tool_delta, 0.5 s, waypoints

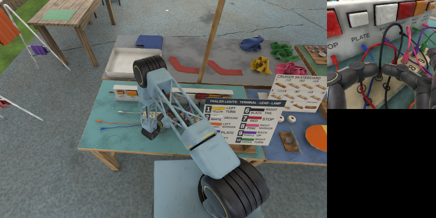R 84 995 624, 62 31 72, 75 2 -66, 4, tips 0 -17 159, 30 95 177, 0 10 161, -30 95 176. Base. Head -2 57. Camera 1910, 0 83 55, 100 0 0

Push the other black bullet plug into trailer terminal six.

R495501502500500500496t500510494i500500500m500483490r500500501 E500500
